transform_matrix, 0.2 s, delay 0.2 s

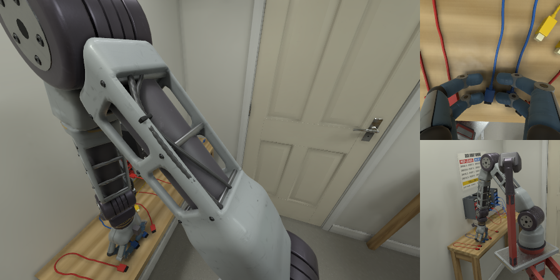R 667 173 825, 12 8 -99, 56 -83 0, 21, tips 18 -18 131, 18 18 130, -18 17 129, -18 -18 130. Base. Camera 276 132 1414, 65 -56 -51, -65 -76 0
matrix: 0.821 0.559 0.115 0.667 0.554 -0.829 0.078 0.173 0.139 0.000 -0.990 0.825; gripper: 0.021; thumb: 0.018 -0.018 0.131; index: 0.018 0.018 0.130; middle: -0.018 0.017 0.129; ring: -0.018 -0.018 0.130
base: 0.000 0.000 0.000

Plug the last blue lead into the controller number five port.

matrix: 0.822 0.558 0.113 0.667 0.553 -0.830 0.080 0.173 0.139 -0.003 -0.990 0.824; gripper: 0.009; thumb: 0.018 -0.012 0.131; index: 0.018 0.013 0.130; middle: -0.018 0.014 0.130; ring: -0.018 -0.013 0.130
